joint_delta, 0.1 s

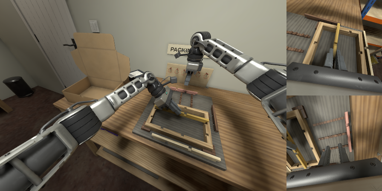R joints 84 46 -65 66 -102 107 -38, 538 -360 138, 0 1 -100, 82 -57 0, 24. L joints 70 -18 -66 43 -76 78 -73, 397 -246 74, -45 -64 -63, -81 58 0, 9. Torso joints 345. Base. Camera 124 -18 411, 77 -17 -61, -21 -98 0

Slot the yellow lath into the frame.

L497497498495499498495492 B500500500
